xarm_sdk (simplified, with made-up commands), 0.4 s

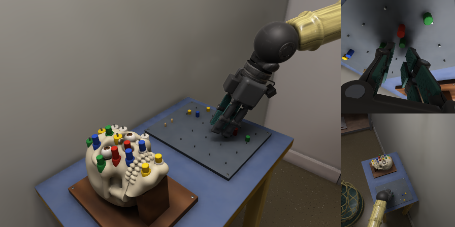R 601 -145 41, 25 35 -91, -81 59 0, 23. Camera 240 244 414, 71 -46 -54, -57 -82 -5
arm.set_servo_cartesian([600.7, -144.6, 40.7, 179.7, 25.1, -125.9])
arm.set_gripper_position(175)

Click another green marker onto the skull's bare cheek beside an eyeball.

arm.set_servo_cartesian([600.4, -145.1, 33.0, 179.8, 25.1, -125.9])
